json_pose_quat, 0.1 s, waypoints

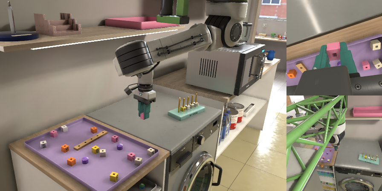R 613 94 127, 0 0 -100, -100 7 0, 23. Base. Camera -88 896 624, 62 -70 -35, -74 -67 3
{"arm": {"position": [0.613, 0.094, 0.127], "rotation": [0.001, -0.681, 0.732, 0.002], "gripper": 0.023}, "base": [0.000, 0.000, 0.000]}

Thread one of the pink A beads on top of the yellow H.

{"arm": {"position": [0.616, 0.038, 0.133], "rotation": [-0.002, -0.695, 0.719, -0.001], "gripper": 0.014}}
